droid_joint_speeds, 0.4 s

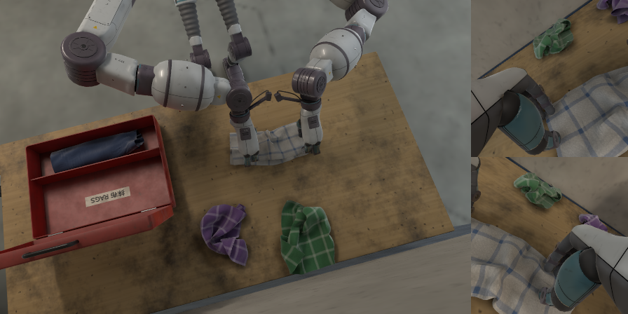R joints 141 33 -113 108 60 -71 93, 794 -62 823, -2 0 -100, 98 -18 -2, 30, tips 22 32 153, 30 83 155, 6 84 154. L joints 101 41 -61 105 45 -85 54, 822 137 823, -2 0 -100, -100 1 2, 32, tips 21 -31 153, 30 -84 155, 6 -84 155. Torso joints 279. Base. Camera 1165 -187 2020, -29 6 -96, 30 95 -4

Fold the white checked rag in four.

[0.00, 0.01, 0.00, 0.02, -0.01, -0.01, 0.01, 0.86, 0.000, 0.011, 0.000, 0.000, -0.013, -0.001, 0.000, -0.014, 0.000, -0.01, 0.01, 0.00, 0.03, 0.00, -0.01, 0.01, 0.87, 0.000, -0.014, -0.001, 0.000, 0.019, 0.001, 0.000, 0.016, 0.000, 0.000, 0.000, 0.000, 0.000]
